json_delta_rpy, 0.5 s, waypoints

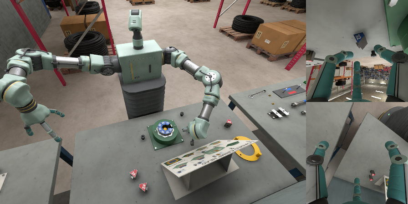R 385 -521 1153, 0 0 -100, 0 100 0, 142, tips 0 -82 147, 71 41 147, -71 41 147. L 457 241 925, -54 36 -76, -17 -93 -32, 46, tips 0 55 147, 16 -10 147, -16 -10 147. Base. Camera 860 -168 1702, -65 21 -73, 30 95 0

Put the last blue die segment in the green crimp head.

{"right": {"position": {"x": 0.2, "y": 0.0, "z": -0.2}, "rotation": {"roll": -0.1, "pitch": 0.0, "yaw": 0.0}}, "left": {"position": {"x": 0.1, "y": -0.1, "z": -0.2}, "grip": 0.23, "thumb": {"thumb_x": 0.0, "thumb_y": -6.0, "thumb_z": 0.0}, "index": {"index_x": -6.6, "index_y": 3.3, "index_z": 0.1}, "middle": {"middle_x": 6.6, "middle_y": 3.5, "middle_z": 0.0}}, "base": {"forward": 0.0, "left": 0.1, "turn_left": 0.0}}
